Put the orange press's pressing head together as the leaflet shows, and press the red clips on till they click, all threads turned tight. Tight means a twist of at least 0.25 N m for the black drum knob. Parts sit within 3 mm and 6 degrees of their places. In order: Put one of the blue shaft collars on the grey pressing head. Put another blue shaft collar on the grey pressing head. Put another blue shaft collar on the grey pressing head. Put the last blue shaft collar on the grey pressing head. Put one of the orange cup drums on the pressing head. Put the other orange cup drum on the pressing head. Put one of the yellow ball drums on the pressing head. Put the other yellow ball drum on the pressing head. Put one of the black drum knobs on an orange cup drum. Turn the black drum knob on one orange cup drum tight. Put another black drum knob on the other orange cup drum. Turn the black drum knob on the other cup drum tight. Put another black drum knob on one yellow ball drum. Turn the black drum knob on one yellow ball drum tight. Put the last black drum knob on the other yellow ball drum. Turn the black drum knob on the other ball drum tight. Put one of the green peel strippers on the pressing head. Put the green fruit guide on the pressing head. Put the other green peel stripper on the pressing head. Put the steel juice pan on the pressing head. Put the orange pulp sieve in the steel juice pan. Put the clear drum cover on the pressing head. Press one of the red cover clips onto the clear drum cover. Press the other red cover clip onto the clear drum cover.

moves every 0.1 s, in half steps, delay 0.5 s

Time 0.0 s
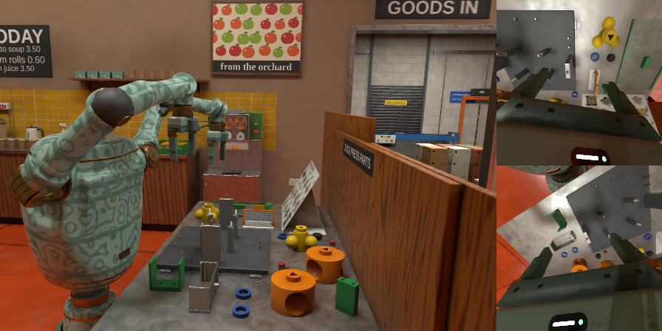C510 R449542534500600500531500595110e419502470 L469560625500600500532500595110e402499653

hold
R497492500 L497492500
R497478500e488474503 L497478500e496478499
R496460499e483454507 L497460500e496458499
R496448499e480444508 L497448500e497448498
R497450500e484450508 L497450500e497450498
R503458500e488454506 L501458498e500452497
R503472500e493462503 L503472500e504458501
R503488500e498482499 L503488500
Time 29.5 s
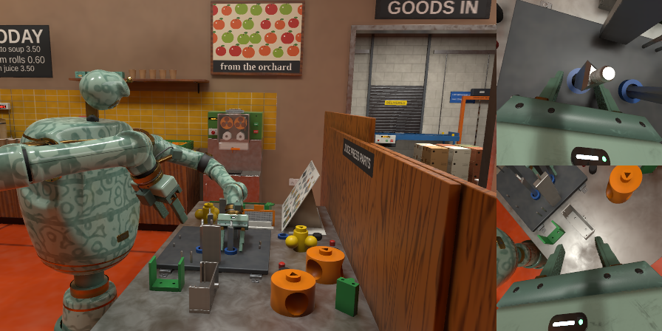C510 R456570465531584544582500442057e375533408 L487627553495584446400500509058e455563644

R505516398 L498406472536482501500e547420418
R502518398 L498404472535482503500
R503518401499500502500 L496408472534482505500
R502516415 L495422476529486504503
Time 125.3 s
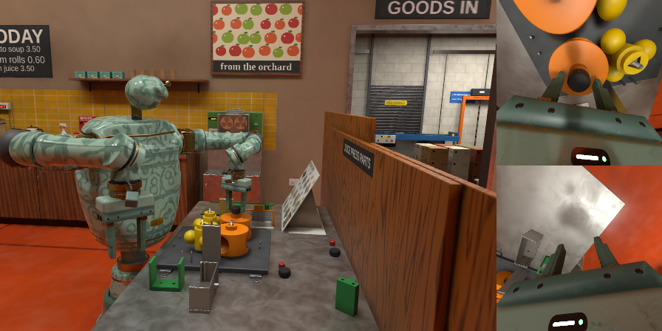C510 R436581438500600500424500435054e367527460 L490602589500600500406500535053e507542659

L499498502500390500500e497512500
L500500500501390498500
L497500500501390498500
L497500500501390498500
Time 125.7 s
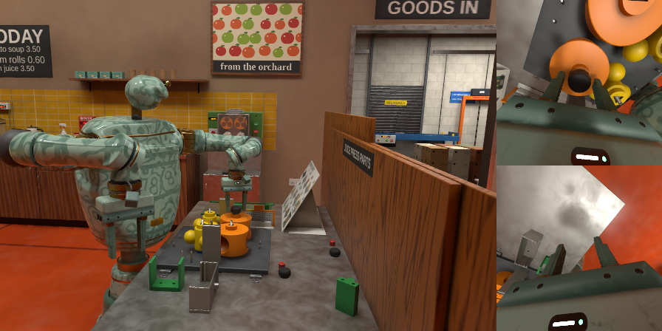C510 R436581438500600500424500435054e367527460 L490602589500600500410500456053e507547659

L500500500500390500500
L500500500498390499500
L499500502501390498500
L497498500501390498500
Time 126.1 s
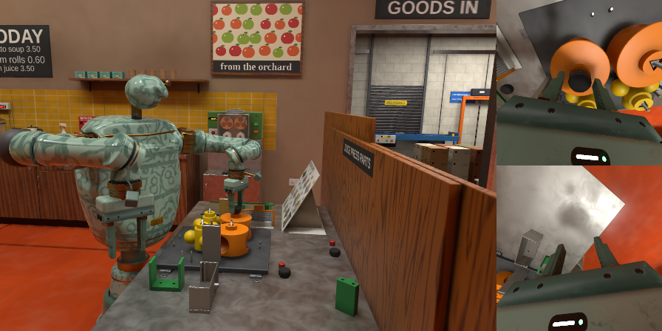C510 R436581438500600500424500435054e367526460 L490602589500600500469500405053e506550659

L498498499501390498500
L500500500501390498500
L500500500501390498500
L499500502500398500500
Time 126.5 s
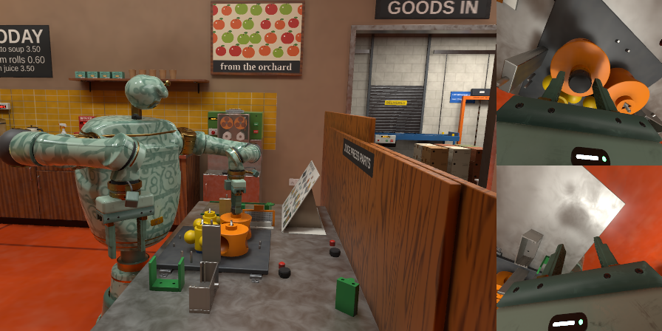C510 R436581438500600500424500435054e367526460 L490602589500600500547500412053e506555659

L499500502500436500500
L499500502500476500500
hold
hold
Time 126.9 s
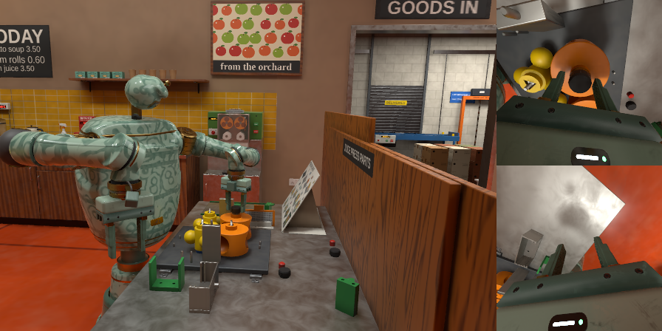C510 R436581438500600500424500435054e367526460 L490602589500600500596500473053e504560658

L500500500500546500460
L500500500500590500460
L496498502499610502461
L496498502499610502500
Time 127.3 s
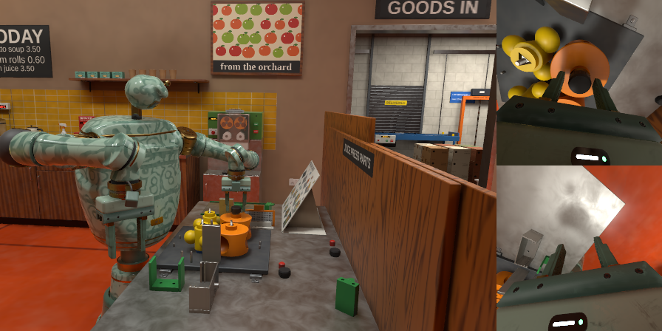C510 R436581438500600500424500435054e367526460 L490602589500600500600500502053e504563658

L496498502502612501500
L496498502502612501500
L496498502500612503500
L496498502500612503500
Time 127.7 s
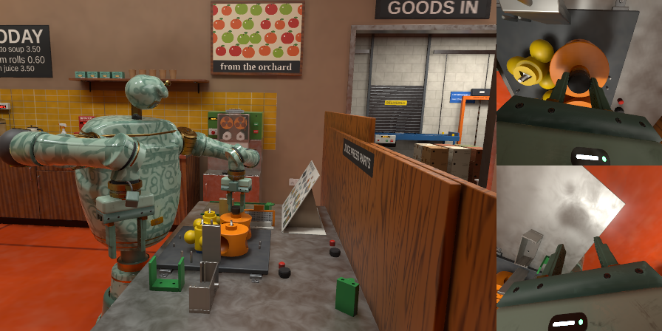C510 R436581438500600500424500435054e367526460 L491602589500600499588499453038e505559659

L496498502502610501500
L498498503502610501500
L498498503502612501500
L498498503502612501500
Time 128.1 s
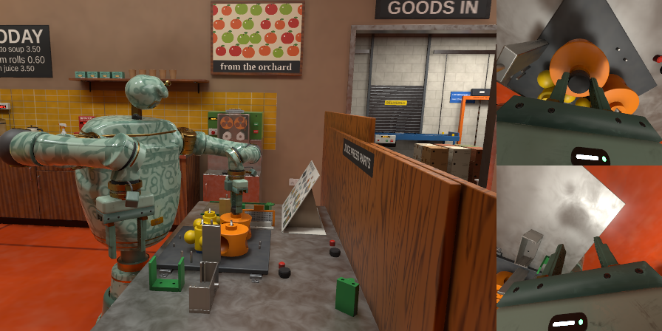C510 R436581438500600500424500435054e367526460 L491602588501600499526499404038e506553659

L498498503502612501500
L498498503502610501500
L498498503502612501500
L499498504502612501500
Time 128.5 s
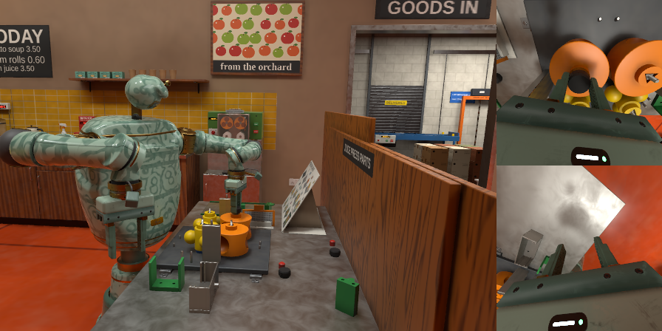C510 R436581438500600500424500435054e367526460 L491602588501600499449500414038e507549659

L499498504502612501500
L499498504502610501500
L499498504502610501500
L499498504502610501500
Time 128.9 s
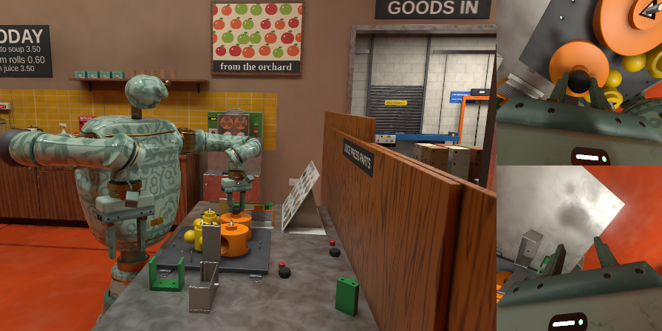C510 R436581438500600500424500435054e367526460 L490602588501600499403500478038e507545659

L499498504502612501500
L499498504502610501500
L501498506503612500500
L502498504503612500500
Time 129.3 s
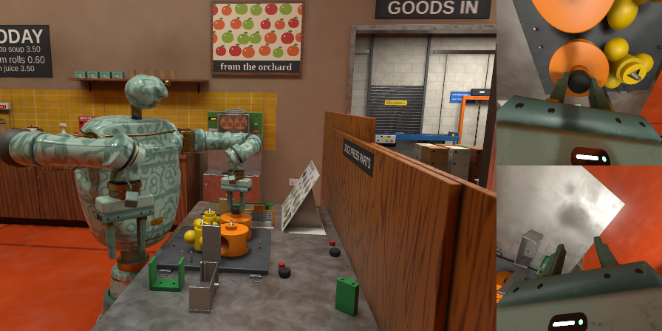C510 R436581438500600500424500435054e367526460 L490602588500600499416501555038e507541659

L502498504503612500500
L502498504503610500500
L502498504503610500500
L502498504503604500500
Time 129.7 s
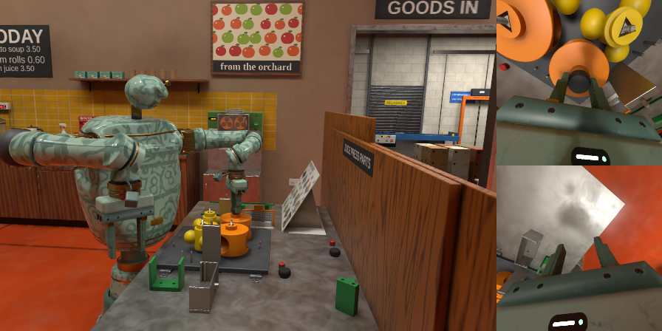C510 R436581438500600500424500435054e367526460 L490602588500600499482501598038e507537659

L500498503503566500500
L500496503503526500500
hold
hold
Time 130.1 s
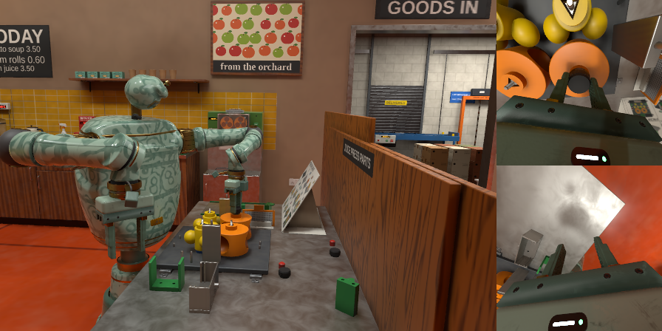C510 R436581438500600500424500435054e367526460 L490602588500600499558501581038e507534658

L500496503501454498515
L500498503501410498500
L500498503501390498500e500508500
L499500502501388498500
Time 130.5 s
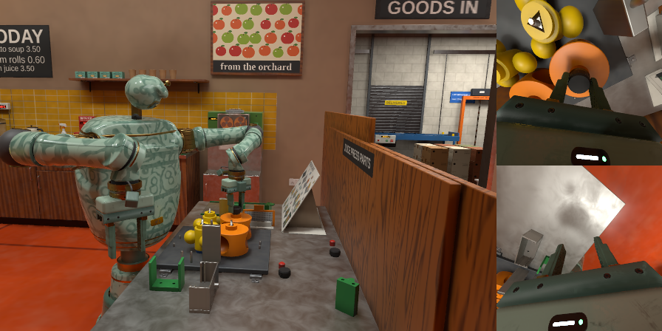C510 R436581438500600500424500435054e367526460 L490602588500600499580501560038e507532658

L500498500501388498500
L500500500500388500500
L500500500500390500500
L499500502500390500500
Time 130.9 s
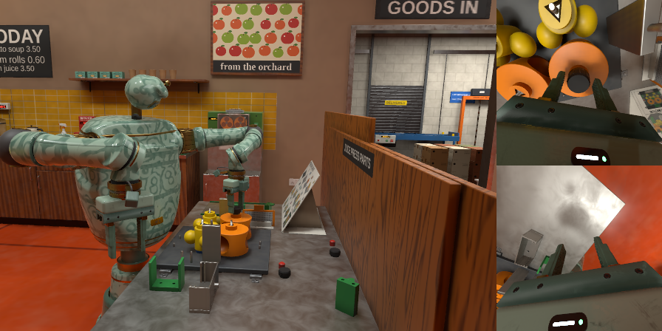C510 R436581438500600500424500435054e367526460 L490602589500600499540501592053e507534658

L499498502501390498500
L497498500501390498500
L498500499498390499500
L500500500498388499500
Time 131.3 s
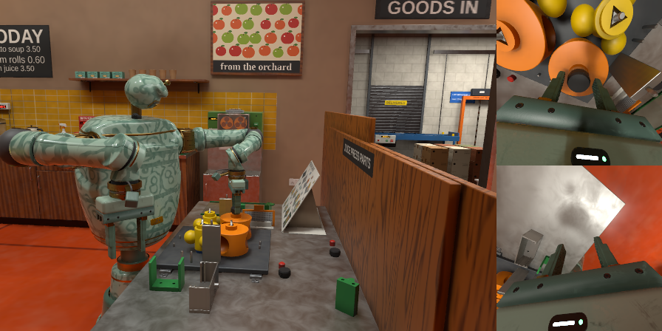C510 R436581438500600500424500435054e367526460 L490602589500600500461500592053e507538658

L499500502500390500500
L499500502501390498500
L499500502501390498500
L498500499501388498500
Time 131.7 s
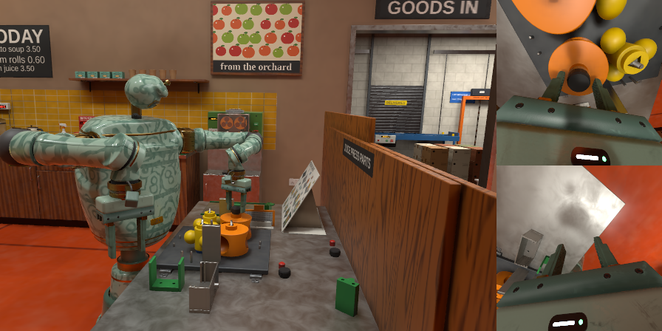C510 R436581438500600500424500435054e367526460 L490602589500600500407500536053e507542659

L498500499500388500500
L500500500500390497500
L499498502501390498500
L497498500500390500500e500516500
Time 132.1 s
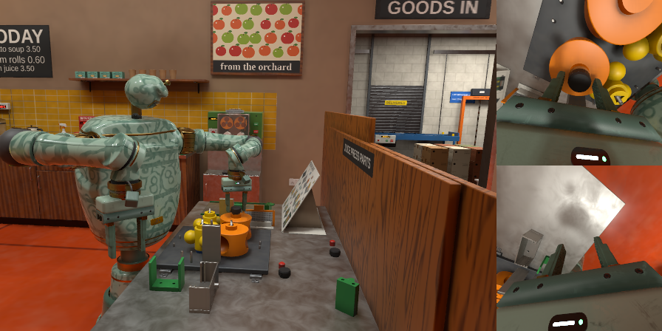C510 R436581438500600500424500435054e367526460 L490602589500600500410500457053e507546659

L500500500500390500500
L499500502501390498500
L500498500501388498500
L497500500501390498500
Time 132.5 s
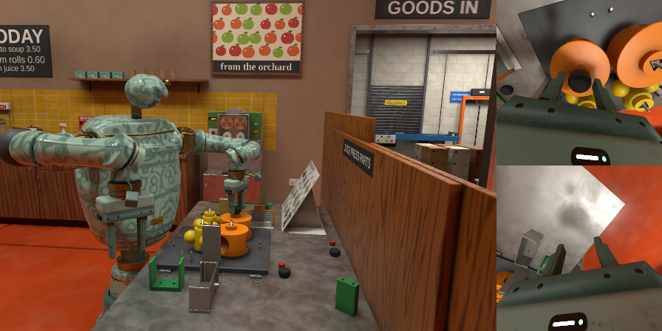C510 R436581438500600500424500435054e367526460 L490602589500600500469500405053e506551659

L498500499501390498500
L500500500501390498500
L500500500500390500500
L499500502498398499500
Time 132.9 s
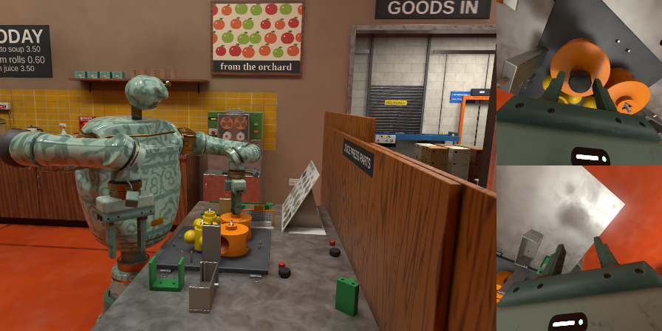C510 R436581438501600500424500435054e367527460 L490602589500600500547500412053e506555659

L499500502501434498500
hold
L500498500500496500500
hold
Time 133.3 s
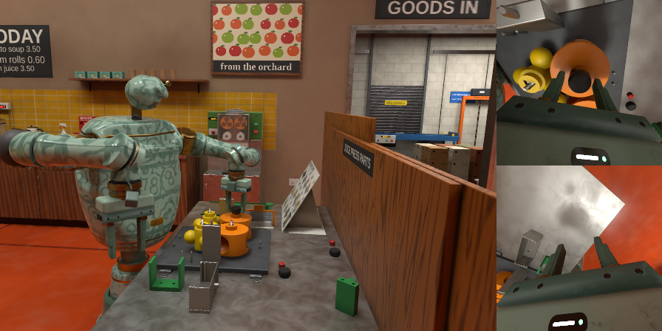C510 R436581438500600500424500435054e367527460 L490602589500600500596500473053e505560658

L499500502
L499500502500508500460
L500500500500546500460
L497498500499586502461
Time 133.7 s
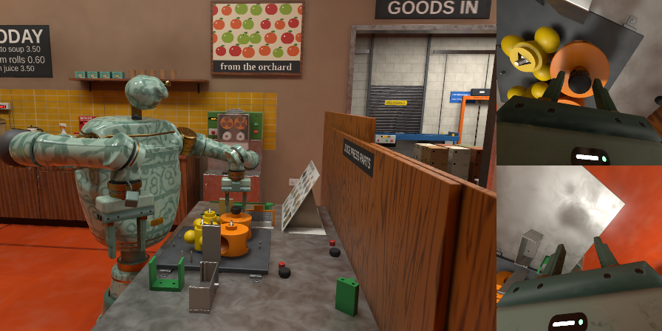C510 R436581438500600500424500435054e367527460 L490602589500600500600500502053e504562658

L497498500499606502500
L497498500500612503500
L497498500502612501500
L496498502502612501500
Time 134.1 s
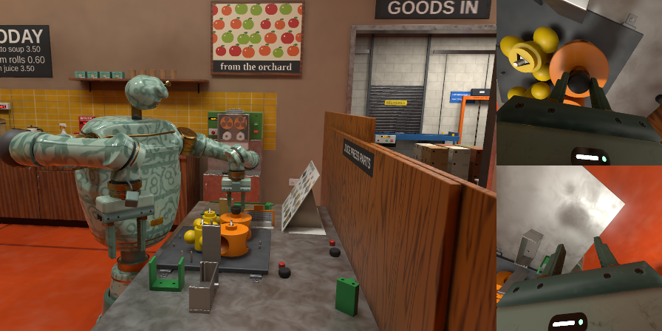C510 R436581438500600500424500435054e367527460 L491602589501600500599499489038e504561658

L496498502500610503500
L496498502500612503500
L496498502502610501500
L496498502502610501500
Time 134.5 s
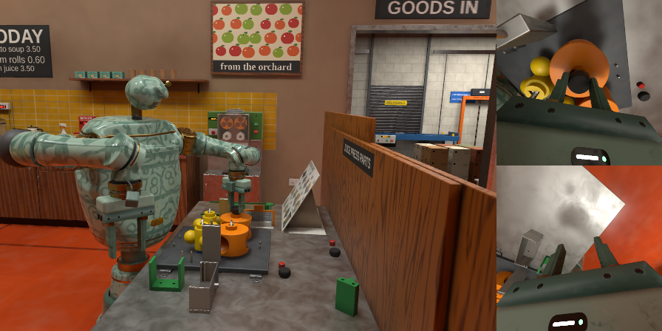C510 R436581438500600500424500435054e367527460 L491602589501600499562499422038e506556659

L495498504502612501500
L496498505502612501500
L496498505502612501500
L496498505502610501500
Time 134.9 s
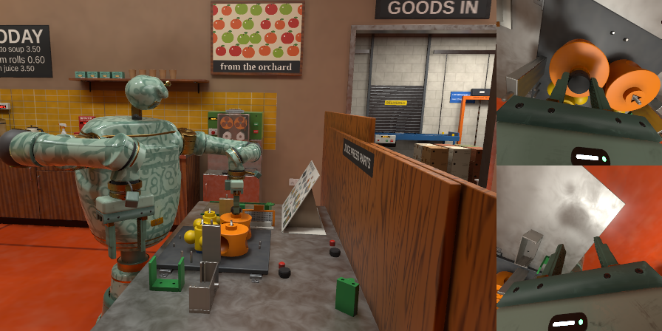C510 R436581438500600500424500435054e367527460 L491602588501600499487499401038e506551659

L496498505502610501500
L498498506502610501500
L498498506502610501500
L498498506502610501500
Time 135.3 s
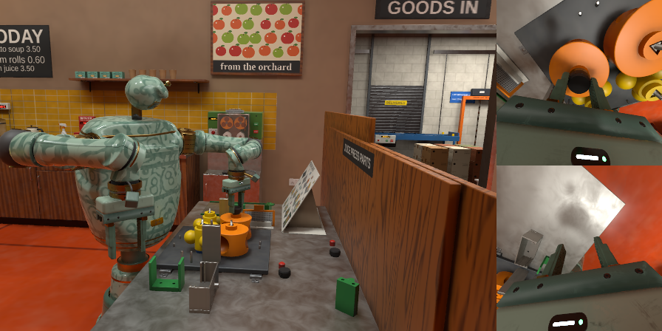C510 R436581438500600500424500435054e367527460 L491602588501600499419500442038e507547659

L499498504502612501500
L501498506502612501500
L501498506502610501500
L501498506503610500500
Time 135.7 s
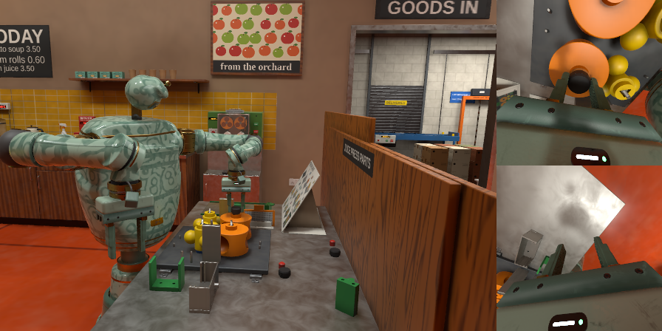C510 R436581438500600500424500435054e367527460 L490602588500600499402501518038e507543659

L501498506503610500500
L502498504503612500500
L502498504502612501500e500472497
L502498504503610500500
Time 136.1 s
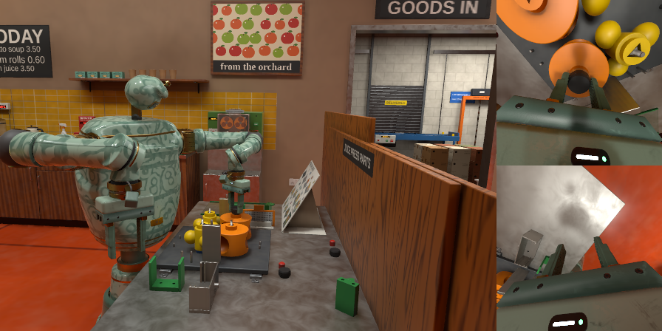C510 R436581438500600500424501435054e367527460 L490602588500600499445501584038e507539659

L502498504503610500500
L503498502503604500500
L503498502501566498500
L503498502501524498500
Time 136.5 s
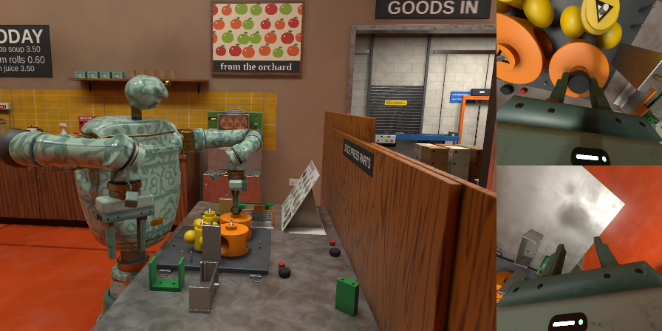C510 R436581438500600500424500435054e367526460 L490602588500600499523501597038e507535658

L502498501501504498500
hold
L502498501501492498515
L502498501501454498500
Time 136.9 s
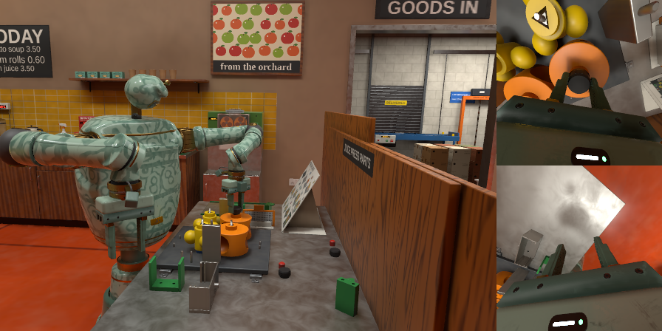C510 R436581438500600500424500435054e367526460 L490602589500600499579501561038e507531658

L502498501501414498500
L499498502501394498500
L499498502500390500500
L499500502500392500500
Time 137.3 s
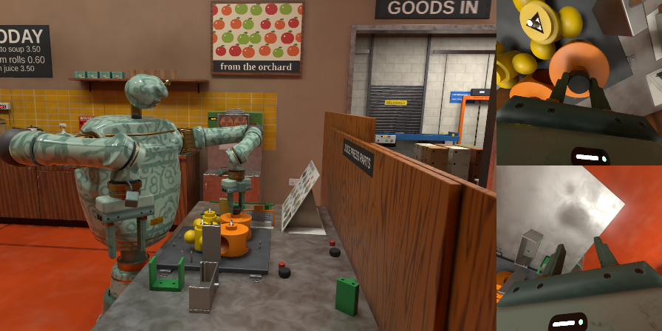C510 R436581438500600500424500435054e367526460 L490602589500600499579501561049e507531657

L499500502500390500500
L500500500501390498500
L498500499500390497500
L498500499500390497500
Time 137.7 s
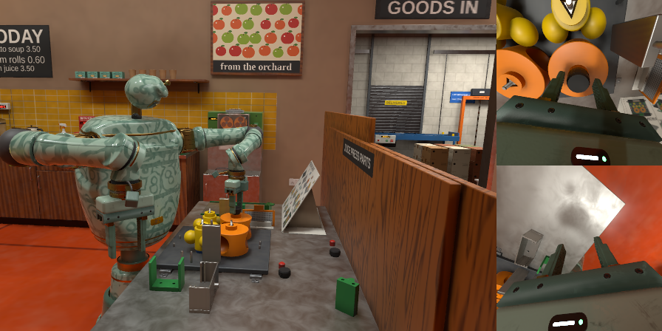C510 R436581438500600500424500435054e367526460 L490602589500600500522500598053e507535658

L499500502500390500500
L499500502500392500500
L499500502498392499500
L498498499500390497500
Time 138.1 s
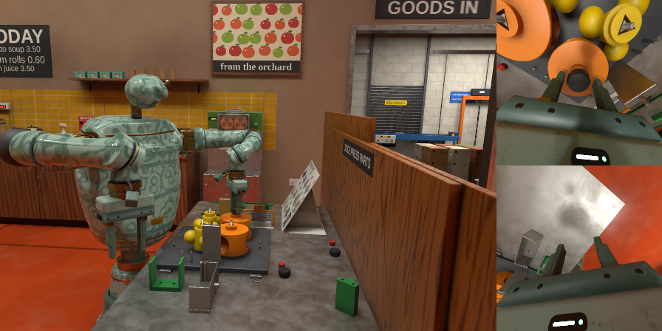C510 R436581438500600500424500435054e367526460 L490602589500600500445500584053e507539658

L500498500501390498500
L500500500500390500500e500512500
L499500502500392500500
L499498502501390498500
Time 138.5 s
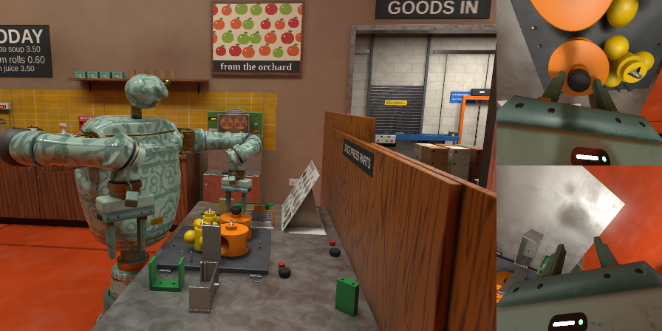C510 R436581438500600500424500435054e367526460 L490602589500600500402500519053e507543659

L497500500501390498500
L497500500501390498500
L499500502500392500500
L500500500498390499500
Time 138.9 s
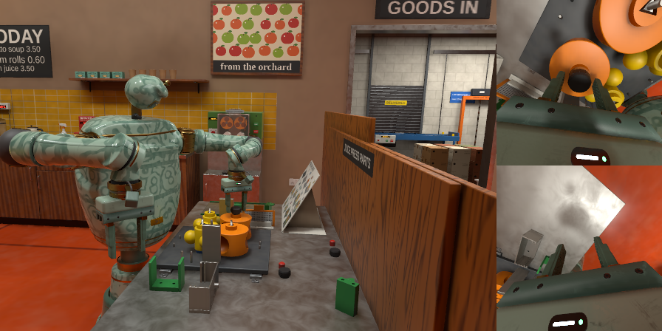C510 R436581438500600500424500435054e367527460 L490602589500600500418500443053e507546659

L500500500501390498500
L497500500501390498500
L498500499501398498500
L499500502500436500500
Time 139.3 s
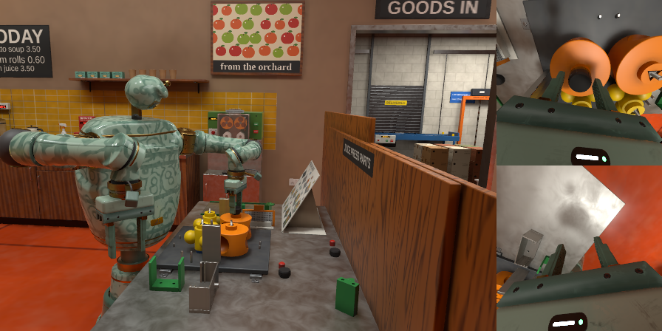C510 R436581438500600500424500435054e367527460 L490602589500600500484500401053e506551659

L499500502500476500500
hold
hold
L500498500500544500460
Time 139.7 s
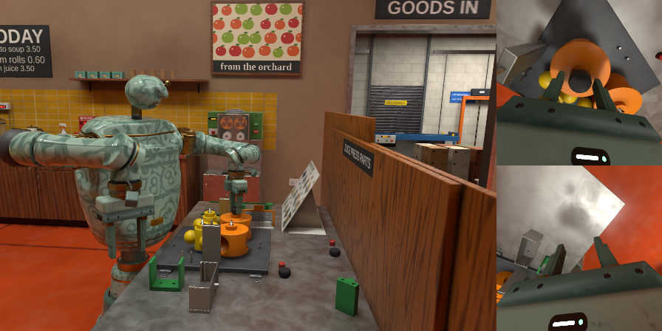C510 R436581438500600500424500435054e367527460 L490602589500600500558500419053e506556659

L500498500500586500460
L500498500499606502460
L498500503500606503490
L498500503502608501490
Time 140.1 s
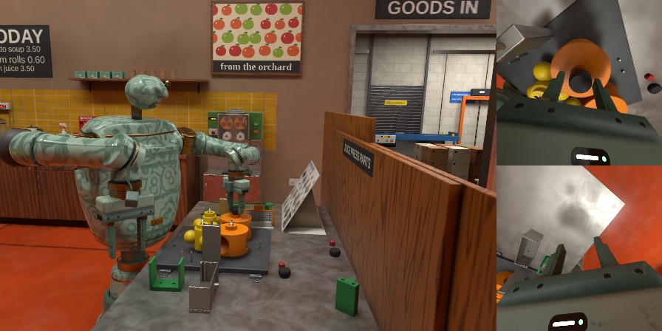C510 R436581438500600500424500435054e367527460 L490602589500600500567500425053e505556659

L498500503502606501490
L498500503502608501500
L498500503502608501500
L498500503502606501500
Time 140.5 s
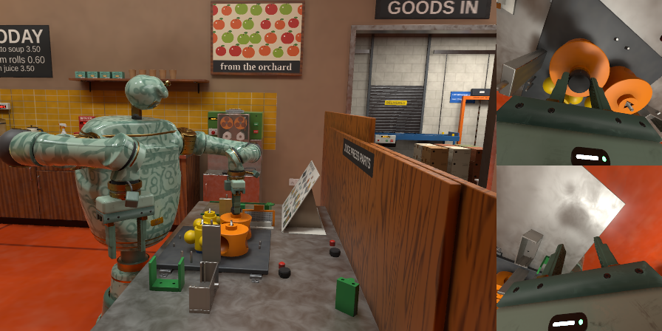C510 R436581438500600500424500435054e367527460 L490602588500600500504499400038e506552659

L498500503502606501500
L498500503500606503500
L498500503500606503500
L498500503502606501500
